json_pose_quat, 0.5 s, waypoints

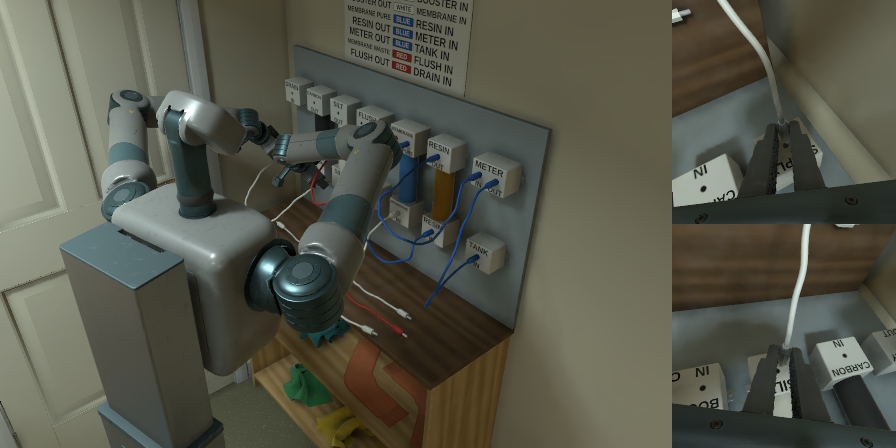R 715 239 226, 70 12 -71, 23 90 38, 14. L 799 467 221, 69 10 -72, 25 90 37, 14. Base. Camera -527 -753 1042, 68 52 -52, 59 -80 -2
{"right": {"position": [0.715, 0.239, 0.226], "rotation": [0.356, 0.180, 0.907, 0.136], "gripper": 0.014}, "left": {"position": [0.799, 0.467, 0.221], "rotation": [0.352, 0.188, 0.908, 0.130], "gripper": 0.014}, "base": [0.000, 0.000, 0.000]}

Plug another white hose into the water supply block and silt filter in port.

{"right": {"position": [0.715, 0.238, 0.226], "gripper": 0.000}, "left": {"position": [0.818, 0.460, 0.219], "rotation": [0.355, 0.189, 0.906, 0.135], "gripper": 0.000}}
